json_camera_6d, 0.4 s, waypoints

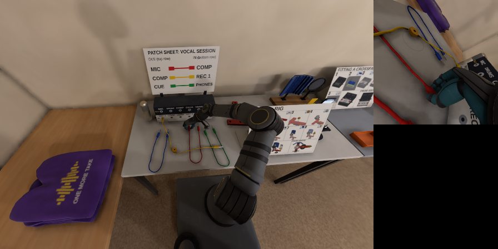R 17 26 843, 0 50 87, -100 1 -1, 10, tips 13 29 104, 18 52 105, 3 52 105. Base. Head -5 52. Camera 700, 0 -61 -79
{"arm": {"position": [0.017, 0.026, 0.843], "rotation": [0.015, 0.865, -0.501, -1.000, 0.013, -0.008], "gripper": 0.010, "thumb": [0.013, 0.029, 0.104], "index": [0.018, 0.052, 0.105], "middle": [0.003, 0.052, 0.105]}, "base": [0.000, 0.000, 0.000], "head": [-0.085, 0.909]}

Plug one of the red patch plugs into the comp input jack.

{"arm": {"position": [0.019, 0.012, 0.807], "rotation": [0.016, 0.865, -0.501, -1.000, 0.013, -0.008], "gripper": 0.000, "thumb": [0.015, 0.042, 0.099], "index": [0.018, 0.043, 0.102], "middle": [0.004, 0.048, 0.103]}, "base": [0.000, 0.000, 0.000], "head": [-0.085, 0.909]}
